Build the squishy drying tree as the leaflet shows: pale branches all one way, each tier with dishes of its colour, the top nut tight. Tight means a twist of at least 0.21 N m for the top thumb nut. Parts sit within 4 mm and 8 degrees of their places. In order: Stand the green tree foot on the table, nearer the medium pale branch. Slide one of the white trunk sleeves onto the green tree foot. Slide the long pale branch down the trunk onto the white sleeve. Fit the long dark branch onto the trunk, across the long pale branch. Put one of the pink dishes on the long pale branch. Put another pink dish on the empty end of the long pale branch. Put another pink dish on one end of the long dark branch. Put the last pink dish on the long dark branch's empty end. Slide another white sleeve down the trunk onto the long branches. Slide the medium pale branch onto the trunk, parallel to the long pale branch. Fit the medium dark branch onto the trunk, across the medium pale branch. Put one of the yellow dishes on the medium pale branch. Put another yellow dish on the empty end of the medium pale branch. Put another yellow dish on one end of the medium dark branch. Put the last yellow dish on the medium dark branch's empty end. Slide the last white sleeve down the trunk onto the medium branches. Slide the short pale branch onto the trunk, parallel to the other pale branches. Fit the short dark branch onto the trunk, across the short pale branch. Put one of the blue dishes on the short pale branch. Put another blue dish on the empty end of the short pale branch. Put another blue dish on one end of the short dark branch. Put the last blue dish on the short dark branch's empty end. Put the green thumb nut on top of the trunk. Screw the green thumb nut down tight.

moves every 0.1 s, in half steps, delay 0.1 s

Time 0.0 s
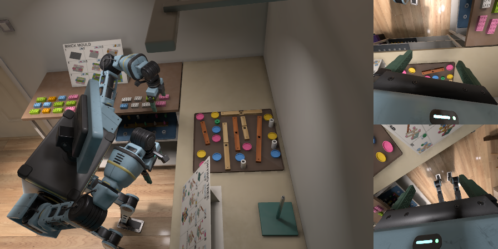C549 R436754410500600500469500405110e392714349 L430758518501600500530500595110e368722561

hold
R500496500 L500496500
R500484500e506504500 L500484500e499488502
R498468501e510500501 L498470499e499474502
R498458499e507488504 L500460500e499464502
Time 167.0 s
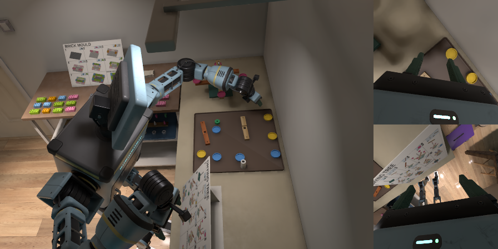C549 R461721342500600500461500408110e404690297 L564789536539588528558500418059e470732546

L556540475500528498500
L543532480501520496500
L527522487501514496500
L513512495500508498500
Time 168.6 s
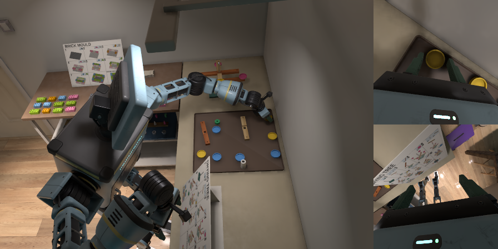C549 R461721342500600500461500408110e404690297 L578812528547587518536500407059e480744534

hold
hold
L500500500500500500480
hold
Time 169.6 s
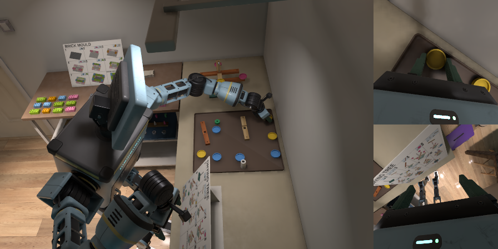C549 R461721342500600500461500408110e404690297 L578814528547587518536500407047e480745533

L498448518500496500500
L493438535500494500500
L487434563500490500500
L483436584500486500500
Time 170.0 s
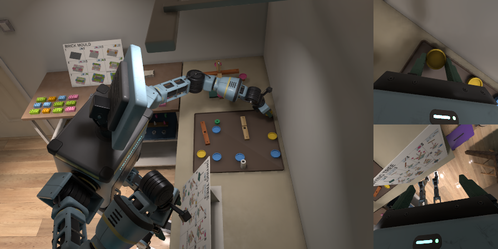C549 R461721342500600500461500408110e404690297 L578804532546587519538500407047e478741537

L477442595500482500500
L472448598500478500500
L468448598500476500500
L462450596500474500500
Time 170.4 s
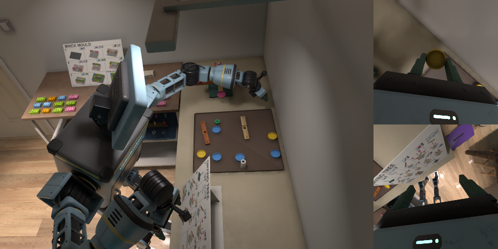C549 R461721342500600500461500408110e404690297 L573791551544586525550500413047e473735544

L456452595500474500500
L452452594502472500500
L448454594502470500500
L443456590500468500500
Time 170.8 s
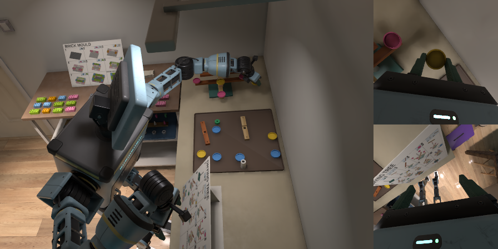C549 R461721342500600500461500408110e404690297 L564780572538586533566500425047e466729550

L435458587500468500500
L430460586502466500500
L423464580502466500500
L415470575500468500500
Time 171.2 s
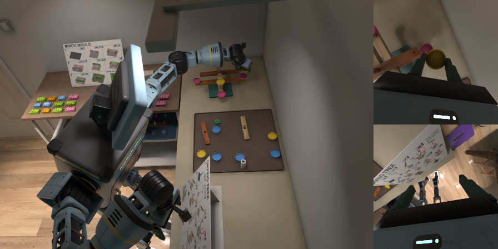C549 R461721342500600500461500408110e404690297 L550771592529586541582500443047e458724555

L408480569500468500500
L404490562500470500500e440476525
L406502550500478500500e438476522
L414514542500484502500e438476516
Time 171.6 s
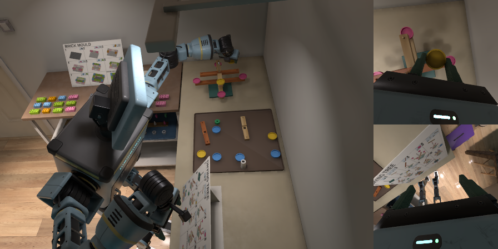C549 R461721342500600500461500408110e404690297 L530766607519586547593500464047e446717561

L429520530500490502500
L445522519
L463520511498498502500
L478512506
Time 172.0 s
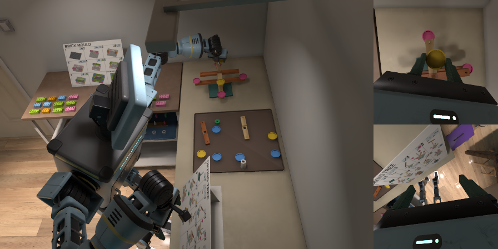C549 R461721342500600500461500408110e404690297 L515770614515586549596500472047e434712564

L491506502
L498502502
hold
hold
hold
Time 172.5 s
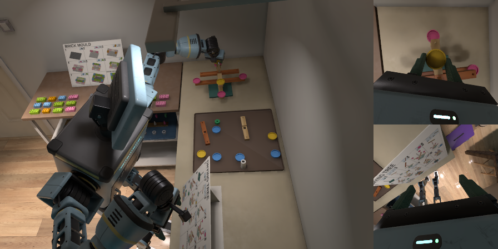C549 R461721342500600500461500408110e404690297 L512772615514587548596500472047e432712564

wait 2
L502500513
L503500527
L506500542
L508500551
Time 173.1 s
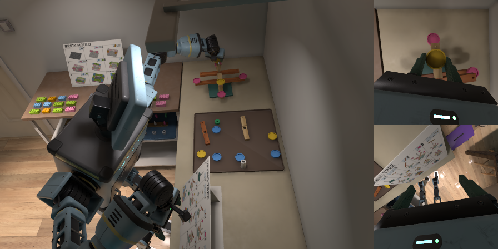C549 R461721342500600500461500408110e404690297 L512772619514587548596500472047e434712564

L506506542
L503510525
L502512511
L502514502
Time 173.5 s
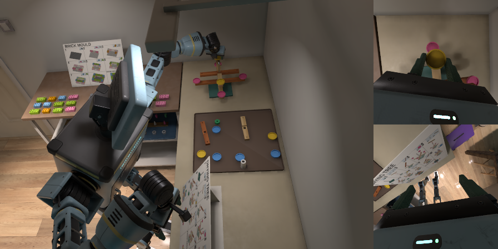C549 R461721342500600500461500408110e404690297 L513774626514587548596500472047e439715563

L500516500
L500518500
L500516500
L498514500
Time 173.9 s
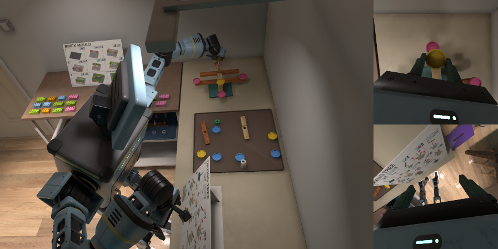C549 R461721342500600500461500408110e404690297 L514777626514587548596500472047e440716563

L500510500
hold
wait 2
L500498498
L500496498500500500515
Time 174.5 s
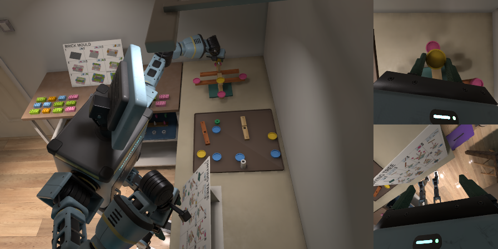C549 R461721342500600500461500408110e404690297 L514779627514587548596500472047e440716562

L500496498
hold
hold
hold
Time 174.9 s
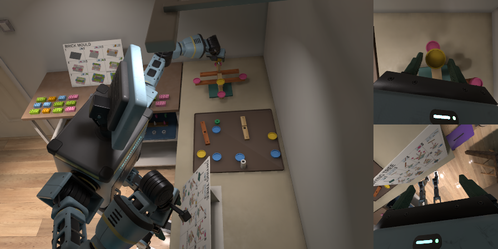C549 R461721342500600500461500408110e404690297 L514778626514587548596500472062e440716562

hold
L497488493
L495472485
L494448470500502500500e468482506
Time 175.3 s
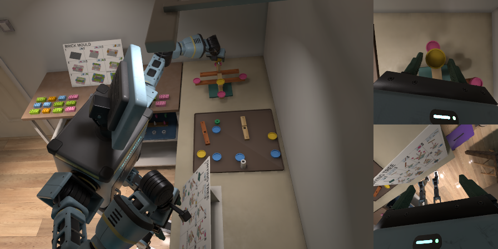C549 R461721342500600500461500408110e404690297 L514777626514587548596500472062e439715563

L499430455500504500500e462480505
L512422439502510498500e467480503
L525426426502516498500e479484502
L539440416502522498500e494492501
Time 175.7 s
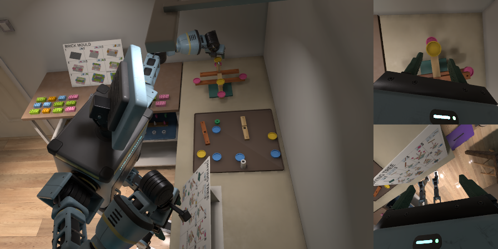C549 R461721342500600500461500408110e404690297 L514763616516586548595500468062e432711564

L551458410502526500500
L558476406502528500500
L561490402500528500500
L561502402500528498500
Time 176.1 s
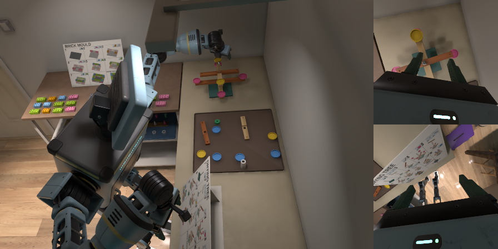C549 R461721342500600500461500408110e404690297 L524753597525585546587500451062e433710563

L561512402500528498500
L559522402500528500500
L556528403500526500500
L556534403500526500500
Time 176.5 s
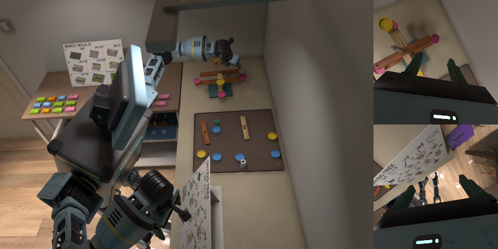C549 R461721342500600500461500408110e404690297 L537755575535585540575500434062e441713562

L554538405498524500500
L552542406498524500500
L550544406500522500500
L550546406500522500500
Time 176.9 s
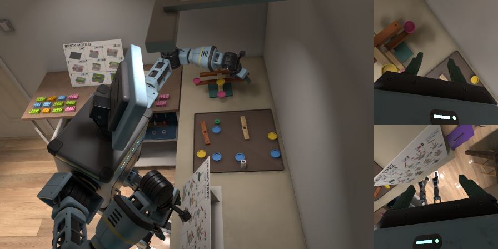C549 R461721342500600500461500408110e404690297 L548763555542585533562500421062e451719559

L547550408500520500500
L547552410498520500500e554536466
L545554409498520502500e553534462
L545552409500520502500e551534457
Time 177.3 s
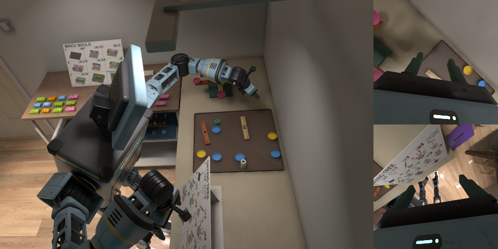C549 R461721342500600500461500408110e404690297 L559774534546585526549500413062e463728552

L543556411500518502500e552536453
L543556411500518500500
L543554411500518500500
L539552416500516502500
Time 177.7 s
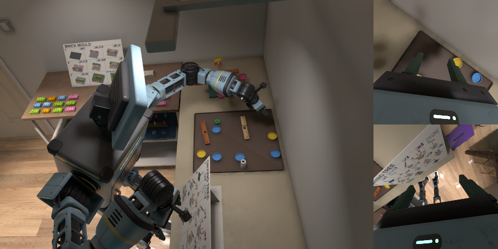C549 R461721342500600500461500408110e404690297 L569786515548586519536500407062e475736542

L535548426500514502500
L529540438498510500500
L524530452498508500500
L517520469500506500500
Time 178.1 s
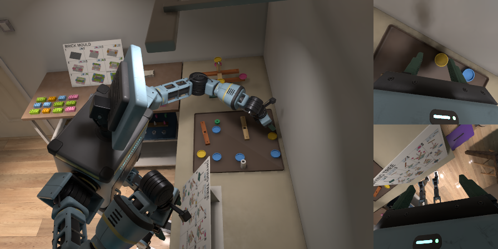C549 R461721342500600500461500408110e404690297 L576796498548587513527500404062e483743530

L510512480500504500500
hold
hold
L500500500
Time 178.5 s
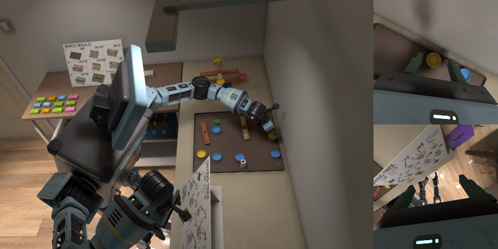C549 R461721342500600500461500408110e404690297 L579800493548587512523500403062e486745525

hold
L500500500
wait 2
L498514502
L498530502
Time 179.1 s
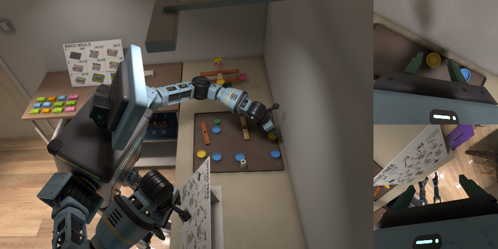C549 R461721342500600500461500408110e404690297 L579800493549587512523500403062e486745525

L498548502
L500556500
L500550500
L500534500
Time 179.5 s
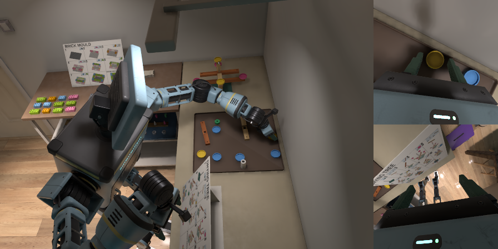C549 R461721342500600500461500408110e404690297 L579810494548587512523500403062e485748524

L498518500
hold
L500500500
L500500500500500500477
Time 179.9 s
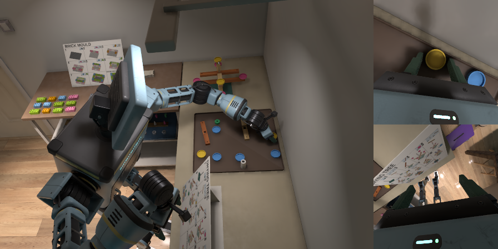C549 R461721342500600500461500408110e404690297 L578814494549587512524500403062e485750523

hold
hold
hold
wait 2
L502486500
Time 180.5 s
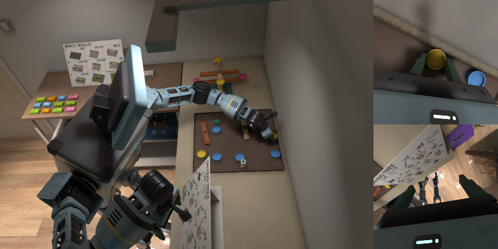C549 R461721342500600500461500408110e404690297 L578814494549587512524500403046e485750523

L500472502
L494458511500496500500
L487452526500492500500
L477446554500484500500
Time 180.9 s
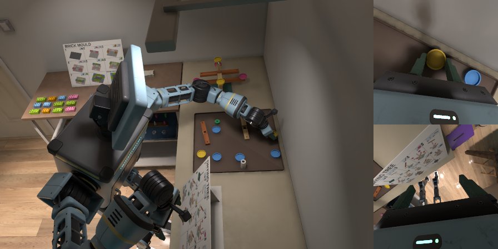C549 R461721342500600500461500408110e404690297 L578808495549587512525500403046e485748525

L468446579500476500500
L464448595500470502500
L466452599500468502500
L467456602500466502500
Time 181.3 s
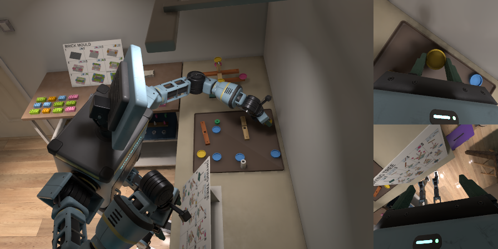C549 R461721342500600500461500408110e404690297 L572797510546587520540500408046e479742536

L469458604500466502500
L469458604500466500500
L469460604502464500500
L469462604500464502500
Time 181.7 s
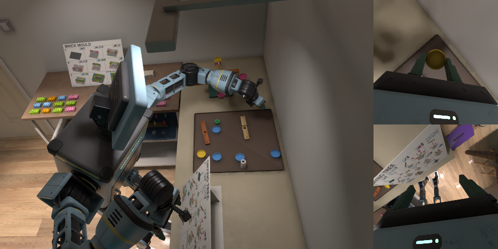C549 R461721342500600500461500408110e404690297 L565787532539587530562499421046e472735545

L469464604500466502500
L466464605502466500500
L464466605502466500500
L461470604500466498500
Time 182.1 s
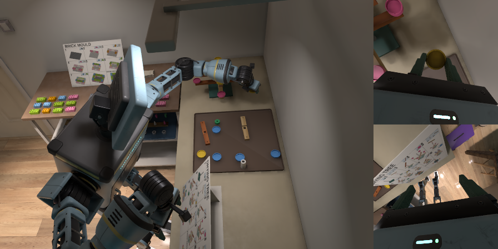C549 R461721342500600500461500408110e404690297 L558779555529587539580500440046e466730550

L455474601500468498500
L453478592502472500500
L455482581502476500500
L459488563502482500500
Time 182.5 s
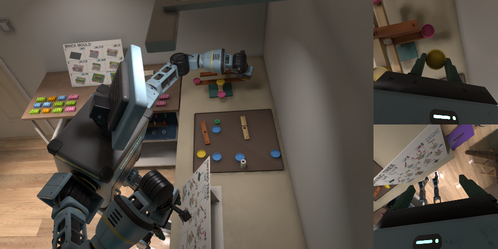C549 R461721342500600500461500408110e404690297 L548773577520587545592500461046e460726554

L466494546502488500500
L478496530502492500500
L486496518
L494500507500498500500
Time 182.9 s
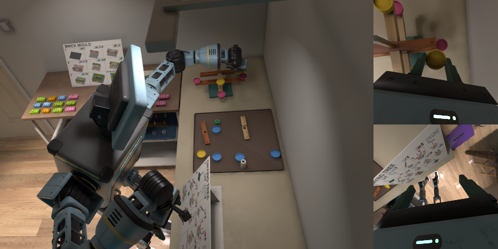C549 R461721342500600500461500408110e404690297 L541772588515587548596500471046e456723557

hold
L500500500
hold
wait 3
L502500513
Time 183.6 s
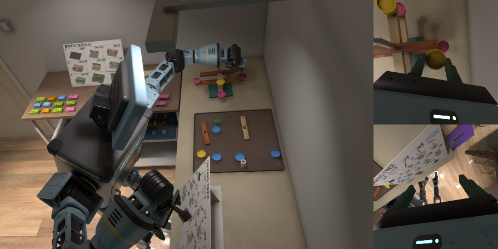C549 R461721342500600500461500408110e404690297 L540771589514587548596500471046e455722557

L502500529
L503500544
L504504550
L505510538
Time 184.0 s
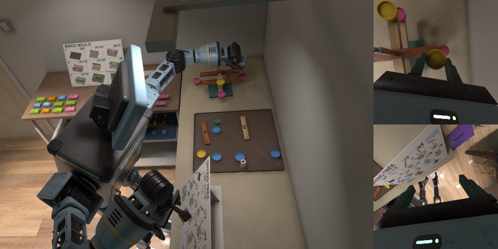C549 R461721342500600500461500408110e404690297 L540771594514587548596500472046e456723556

L502514523
L500516508
L500516502
L500516500
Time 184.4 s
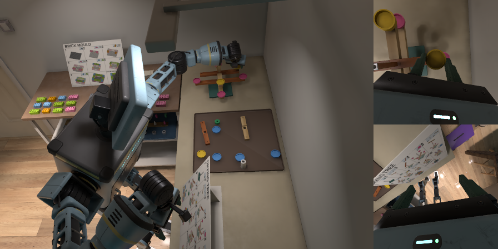C549 R461721342500600500461500408110e404690297 L541774600514587548596500472046e458725555

L500516500
L500516500
L500516500
hold
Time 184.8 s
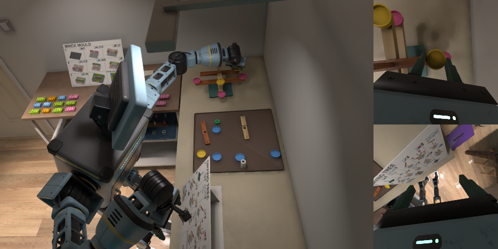C549 R461721342500600500461500408110e404690297 L541778600514587548596500471046e458725555

hold
hold
L500496500
L500494500500500500516
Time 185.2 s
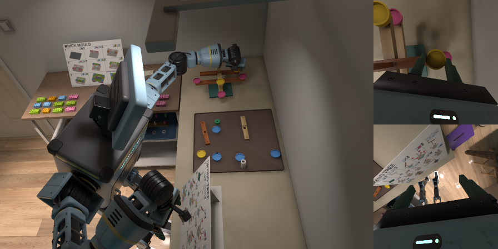C549 R461721342500600500461500408110e404690297 L541779600514587548596500471046e459726555

hold
hold
hold
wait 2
L497488493
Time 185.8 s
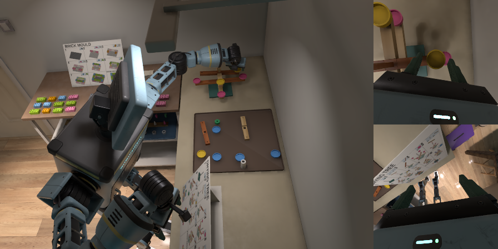C549 R461721342500600500461500408110e404690297 L541778600514587548596500471062e458725555

L495474485
L492462470500506500500
L490460457500514500500
L488468449500524500500
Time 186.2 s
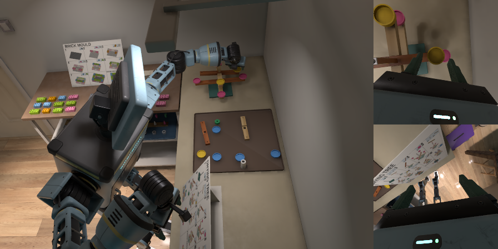C549 R461721342500600500461500408110e404690297 L540773597515586548595500470062e456723557

L487484442498532500500e455472519
L487494442498536502500e452478517
L487498442498538502500
L487502444498540502500
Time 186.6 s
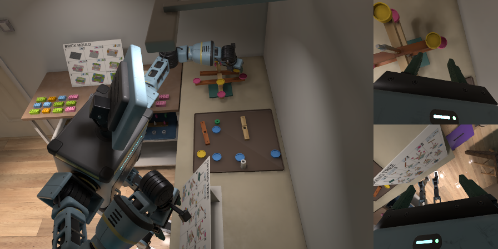C549 R461721342500600500461500408110e404690297 L537768585526586544586500450062e446717560

L487504444498540502500
L487504444498538500500
L487506444498538500500
L486508446498538500500
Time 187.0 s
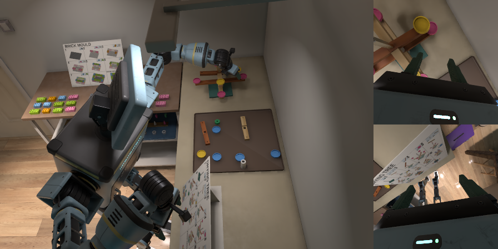C549 R461721342500600500461500408110e404690297 L535769572537586534568500427062e438712563

L486508446498540500500
L484508446500540502500
L482510445500538502497
L482510445498538500500e475496503
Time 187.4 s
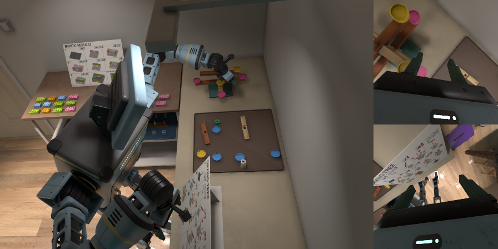C549 R461721342500600500461500408110e404690297 L532770561545586522543500410062e432708563

L482510445498538500500
L482510445498538500500
L482512447500538502500
L480512447500540502500
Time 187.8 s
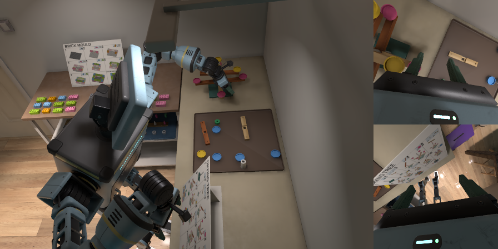C549 R461721342500600500461500408110e404690297 L528772549550586508516500401059e428707564

L481512445498540500500
L478512447498538500500
L478512447498538502500e496506501
L478514447500538502500e495508503
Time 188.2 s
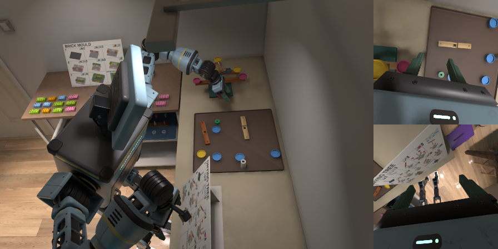C549 R461721342500600500461500408110e404690297 L523775537550586493487500401059e426706564

L478514447500540500500e498506502
L476514446498540500500e500504500
L474516446498538502500e500506502
L474514446498538500500
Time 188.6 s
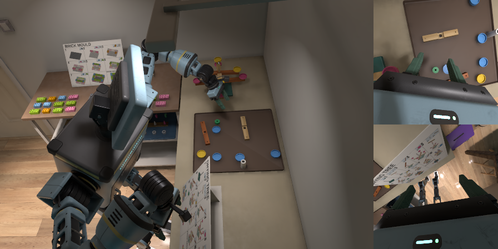C549 R461721342500600500461500408110e404690297 L518778525546587479458500409059e425707564

L474514448500538500500
L471516449500538502500
L471516449500540502500
L472516447498540500500
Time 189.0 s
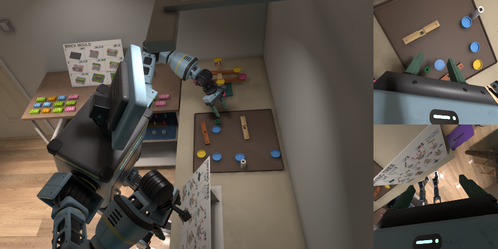C549 R461721342500600500461500408110e404690297 L513781514538587467434500425059e427709564

L472516447498538500500
L470516449500538500500
L469518451500538502500
L469518451500538502500
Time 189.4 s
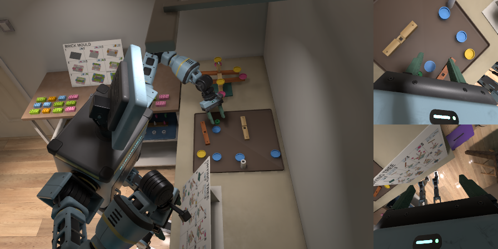C549 R461721342500600500461500408110e404690297 L506785502527587458415500447059e430711564

L469518451500540500500e525522499
L467518452500540500500
L467518452498538500500
L467520452498538502500
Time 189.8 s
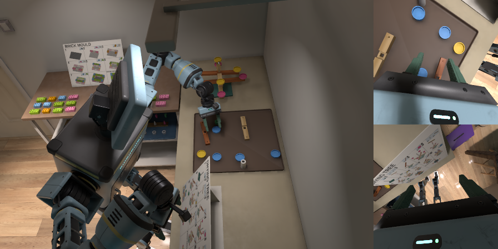C549 R461721342500600500461500408110e404690297 L500789492513587452403500475059e436715563

L467518452500538500500
L466518454500538500500
L464520454500538500500
L466520456500538500500
